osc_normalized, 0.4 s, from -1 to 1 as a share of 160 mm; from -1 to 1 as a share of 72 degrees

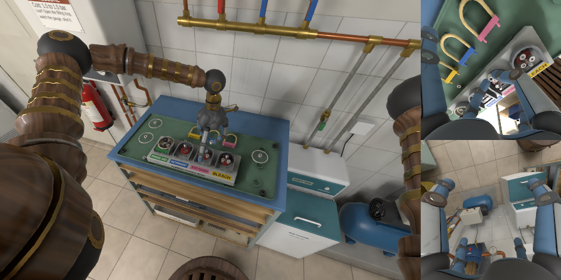R 516 -706 259, 0 0 -100, 84 54 0, 195, tips 0 -110 179, 109 0 179, 0 109 179, -109 0 179. L 619 189 100, -10 0 -99, -4 -100 0, 11, tips 0 16 178, 135 0 166, 0 -15 179, -129 0 170. Base. Camera 112 24 706, 63 21 -75, 32 -95 0

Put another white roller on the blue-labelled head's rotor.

[0.002, 0.006, 0.003, 0.000, 0.000, 0.000, -1.00, 0.000, 0.000, 0.000, 0.000, 0.000, 0.000, 0.000, 0.000, 0.000, 0.000, 0.000, 0.000, -0.162, 0.514, 0.011, 0.002, -0.002, 0.027, 1.00, 0.000, 0.000, 0.000, -0.021, 0.000, 0.014, 0.000, 0.000, 0.000, 0.000, 0.000, 0.000, 0.000, 0.000, 0.000]
